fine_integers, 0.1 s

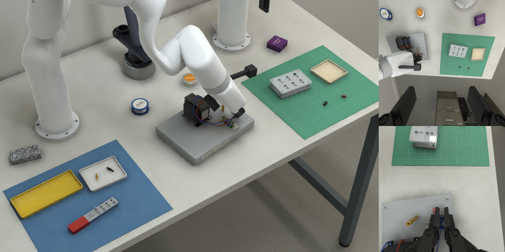R 388 65 81, 3 47 -88, 100 -6 0, 8. L 366 210 368, 0 0 -100, 0 100 0, 89. Camera 1336 -815 1281, -57 43 -70, 61 79 -1
38782,6546,8073,-20126,-18919,-5050,752,36593,20952,36774,-9,31413,1,8900

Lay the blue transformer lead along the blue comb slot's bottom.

38848,6571,7579,-20128,-18918,-5061,0,36586,20952,36778,-9,31414,1,8900
